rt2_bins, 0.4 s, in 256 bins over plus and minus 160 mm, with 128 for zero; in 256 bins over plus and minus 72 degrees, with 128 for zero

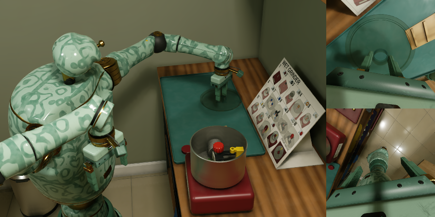R 312 -228 327, 1 0 -100, -29 -96 0, 110. L 449 585 103, 1 0 -100, -34 -94 0, 43. Base. Camera 767 -914 1091, -31 76 -57, 94 34 -6

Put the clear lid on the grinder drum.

0 128 128 128 128 128 128 0 143 54 175 128 129 107 177 128 128 128
